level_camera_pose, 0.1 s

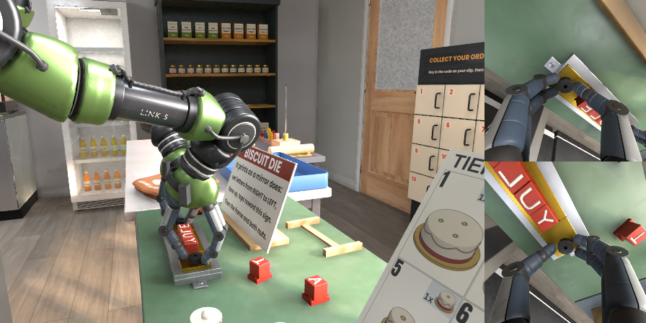R -87 282 574, 0 100 0, 99 0 -15, 26, tips 0 -22 145, 12 21 147, -12 21 147. L -140 283 745, -2 100 1, 83 2 -56, 20, tips 0 20 144, 12 -17 147, -12 -17 146. Base. Camera 328, 0 21 98, 100 2 0
R478571393500600500599500485026t500500500i500500500m500500500 L465571436498600501583502444020t500500500i500500500m500500500 B500500500

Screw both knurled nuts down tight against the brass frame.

R478571394500600500600500510026t500502500i500498500m500498500 L465571436500600500594500465018i500502500m500502500
